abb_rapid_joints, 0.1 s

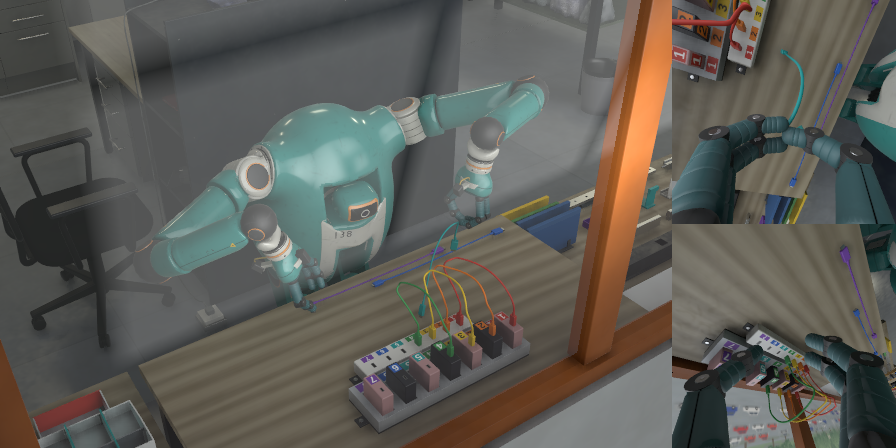R joints 45 77 -3 116 108 -98 -88, 392 -276 188, 9 42 -90, -75 63 22, 46, tips 0 -32 146, 12 31 147, -12 31 147. L joints 111 69 -74 111 -61 87 -97, 395 133 214, -8 -16 -98, -96 -26 12, 0, tips 0 7 130, 12 -4 131, -12 -3 130. Torso joints 467. Base. Camera 1536 -899 1233, -71 43 -55, 54 84 -4
T_ROB_R: MoveAbsJ [45.3,76.5,-2.8,116.2,107.7,-98.0,-88.4], vmax, fine, tool0;
T_ROB_R: g_MoveTo 45.6;
T_ROB_R: Set_thumb [0.0,-31.8,145.6];
T_ROB_R: Set_index [11.5,31.1,146.5];
T_ROB_R: Set_middle [-11.5,30.7,146.8];
T_ROB_L: MoveAbsJ [110.9,68.8,-73.9,111.0,-61.1,87.2,-96.8], vmax, fine, tool0;
T_ROB_L: g_MoveTo 0.0;
T_ROB_L: Set_thumb [0.0,6.8,129.5];
T_ROB_L: Set_index [11.5,-3.9,130.6];
T_ROB_L: Set_middle [-11.5,-3.2,130.3];
Set_torso [467.3];
Set_base [0.0,0.0,0.0];

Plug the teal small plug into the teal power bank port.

T_ROB_R: MoveAbsJ [46.3,75.7,-4.3,114.8,106.6,-98.0,-89.1], vmax, fine, tool0;
T_ROB_R: g_MoveTo 45.7;
T_ROB_R: Set_thumb [0.0,-31.6,145.6];
T_ROB_R: Set_index [11.5,30.8,146.4];
T_ROB_R: Set_middle [-11.5,30.6,146.8];
T_ROB_L: MoveAbsJ [112.5,67.6,-72.1,109.7,-56.3,85.7,-88.5], vmax, fine, tool0;
T_ROB_L: g_MoveTo 0.3;
T_ROB_L: Set_thumb [0.0,-5.2,120.4];
T_ROB_L: Set_index [11.5,6.2,124.4];
T_ROB_L: Set_middle [-11.5,6.4,124.2];
